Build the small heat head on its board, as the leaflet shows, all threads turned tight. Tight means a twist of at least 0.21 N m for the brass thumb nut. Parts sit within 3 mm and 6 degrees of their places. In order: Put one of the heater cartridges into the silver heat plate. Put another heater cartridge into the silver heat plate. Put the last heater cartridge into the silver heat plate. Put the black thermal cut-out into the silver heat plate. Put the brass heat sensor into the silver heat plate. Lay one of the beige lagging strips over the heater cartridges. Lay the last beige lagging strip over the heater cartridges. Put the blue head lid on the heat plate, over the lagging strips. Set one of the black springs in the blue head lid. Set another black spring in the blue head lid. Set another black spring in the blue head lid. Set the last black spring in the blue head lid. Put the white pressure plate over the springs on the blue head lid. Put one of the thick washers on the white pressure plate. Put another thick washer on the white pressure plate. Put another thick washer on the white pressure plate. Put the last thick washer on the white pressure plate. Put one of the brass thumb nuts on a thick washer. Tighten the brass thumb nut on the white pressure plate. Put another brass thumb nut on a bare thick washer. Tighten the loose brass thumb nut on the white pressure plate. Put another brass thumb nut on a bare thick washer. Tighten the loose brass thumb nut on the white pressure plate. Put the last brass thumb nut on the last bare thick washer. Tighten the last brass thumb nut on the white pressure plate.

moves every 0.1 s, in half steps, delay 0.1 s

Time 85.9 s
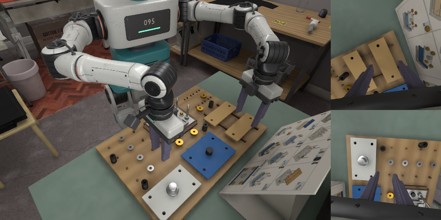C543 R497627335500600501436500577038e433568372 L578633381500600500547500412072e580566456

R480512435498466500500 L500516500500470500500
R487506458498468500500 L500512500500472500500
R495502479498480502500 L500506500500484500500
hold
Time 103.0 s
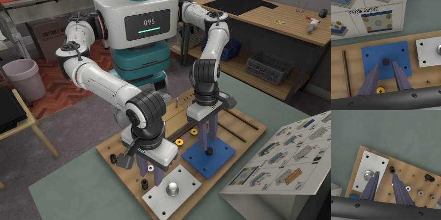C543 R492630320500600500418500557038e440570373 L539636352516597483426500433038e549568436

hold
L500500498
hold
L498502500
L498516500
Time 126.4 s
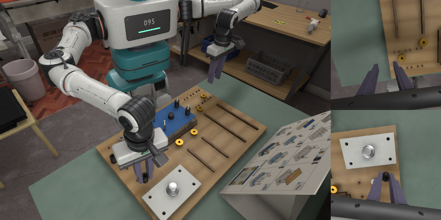C543 R487638324500600500411500454019e427573371 L558630439500600500426500433042e601565501

R505456587
R507464594
R506472596
R508476596
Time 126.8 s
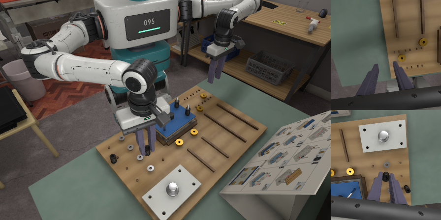C543 R488626343500600499411500454019e419567371 L558630439500600500426500433042e601565501

R508480598
R508482598
R508486596
R507490590
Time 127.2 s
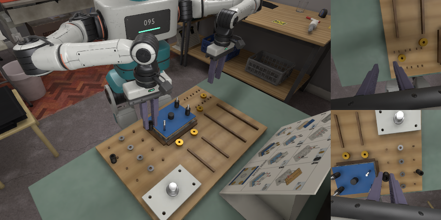C543 R489621361500600499411500454019e416565372 L558630439500600500426500433042e601565501

R505494575
R505498553
R504500531
hold
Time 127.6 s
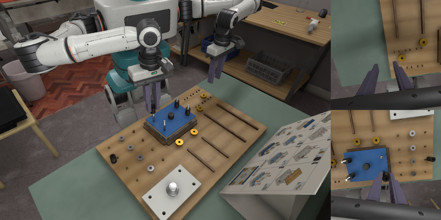C543 R491619380500600499411500454019e417564372 L558630439500600500426500433042e601565501

R500500502
hold
R500500500
R500504500
R500512500
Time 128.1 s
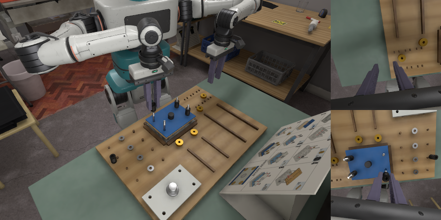C543 R491619382500600500411500454019e417564372 L558630439500600500426500433042e601565501

R500516500
R500512500
R500514500e500500500
R500522500e498502500
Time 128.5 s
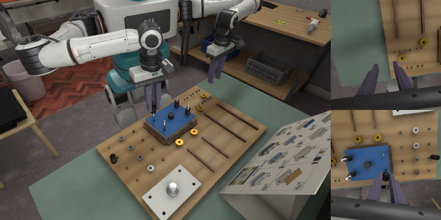C543 R491622382500600500411500454019e417565372 L558630439500600500426500433042e601565501

R500532500
R500544500
R500544500
R500534500
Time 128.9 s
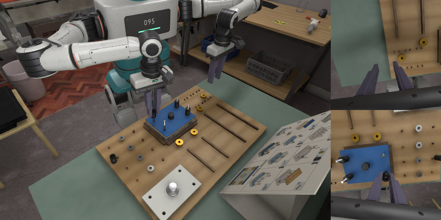C543 R491629382500600500411500454019e417568371 L558630439500600500426500433042e601565501

R500520500
R500508500
hold
hold
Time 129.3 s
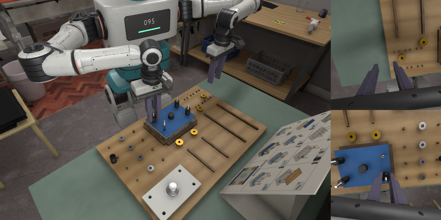C543 R491634382500600500411500454019e417570371 L558630439500600500426500433042e601565501

R500500500500500500511
hold
hold
hold
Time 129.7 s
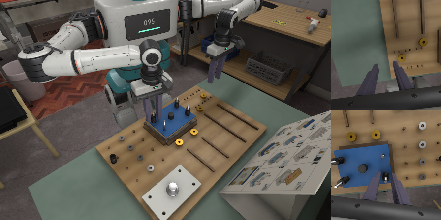C543 R491634382500600500411500454030e417570371 L558630439500600500426500433042e601565501

R500496500
R500486500
R500472500
R498454498
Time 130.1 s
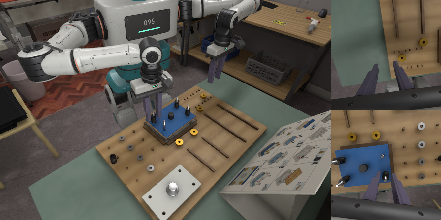C543 R491632382500600500411500454030e417570371 L558630439500600500426500433042e601565501

R491444489
R479456475
R465474459500500500504
R451496443
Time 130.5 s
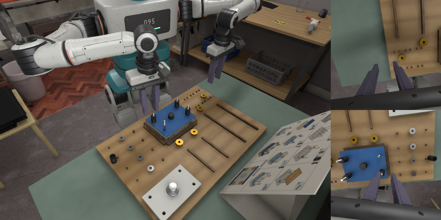C543 R488622378500600500411500454030e414566372 L558630439500600500426500433042e601565501

R442512434
R440524430
R442530430e454510510
R442532432
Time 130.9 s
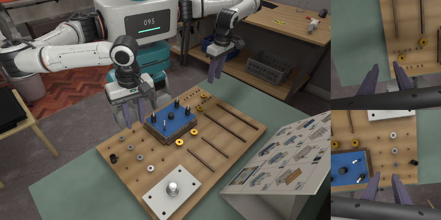C543 R475625363501600500411501454034e403568374 L558630439500600500426500433042e601565501

R442532434
R445532439
R453526444
R463516457
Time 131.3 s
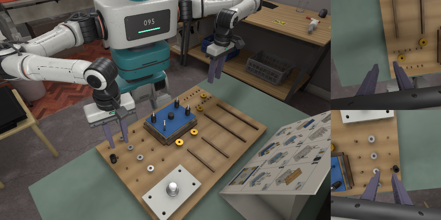C543 R463632349501600500411501454034e393571376 L558630439500600500426500433042e601565501

R475510473
R488504486
hold
hold
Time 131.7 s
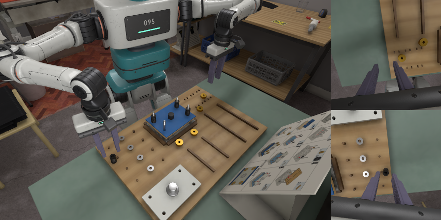C543 R458634344500600500411501454034e391573377 L558630439500600500426500433042e601565501

hold
hold
R502510498
R502524498
R500536500
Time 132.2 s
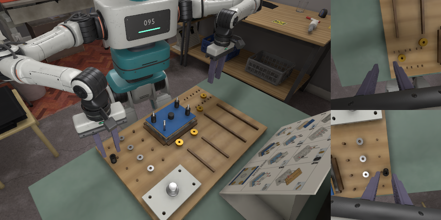C543 R458634344500600500411500454034e391573377 L558630439500600500426500433042e601565501

R500540500
R500532500
R500522500
R500512500
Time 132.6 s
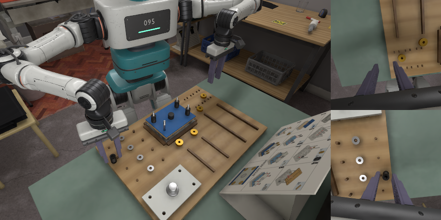C543 R458642344500600500411500454034e391576377 L558630439500600500426500433042e601565501

hold
hold
R500500500500500500481
hold
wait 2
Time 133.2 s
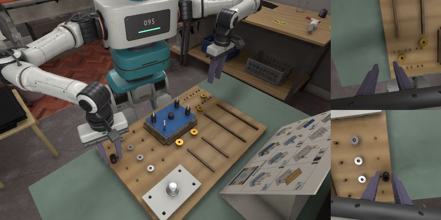C543 R458644344500600500411500454034e391576377 L558630439500600500426500433042e601565501

hold
hold
R500496500
R500482500500500500496
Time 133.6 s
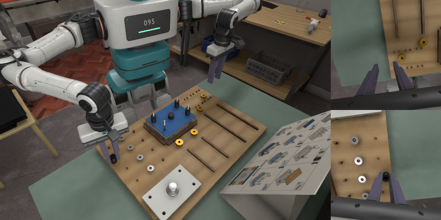C543 R458644344500600500411500454019e391576377 L558630439500600500426500433042e601565501

R502466502
R513448510
R528436518
R551438530e540468487
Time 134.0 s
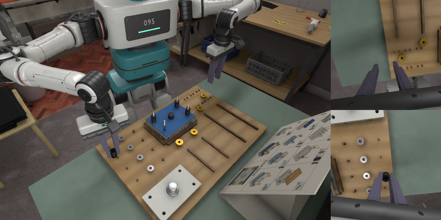C543 R460635345501600500411500454019e391574377 L558630439500600500426500433042e601565501

R569448543
R578458550
R582468553502500500500
R586474553
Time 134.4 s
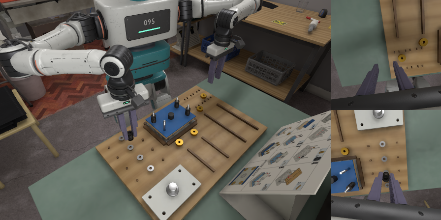C543 R476624355500600500411500454019e402568374 L558630439500600500426500433042e601565501

R586478553
R582484553
R575490548
R556494535
